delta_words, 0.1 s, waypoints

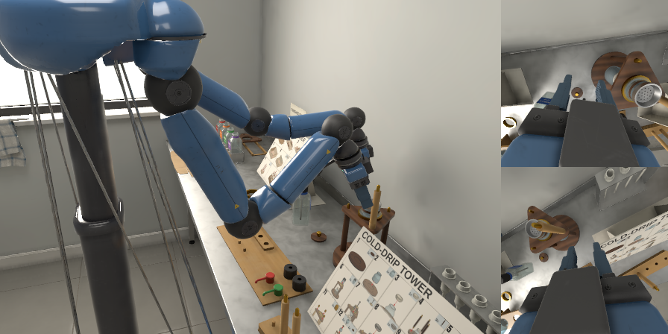R 313 485 912, 43 90 6, 2 6 -100, 34. L 398 563 1215, 25 97 1, 0 1 -100, 48. Base. Camera 824, 0 40 92, 100 -1 0

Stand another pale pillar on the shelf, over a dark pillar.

R left 17 down 11 near 19 cw 4 L right 0 tipaway 0 B500500500
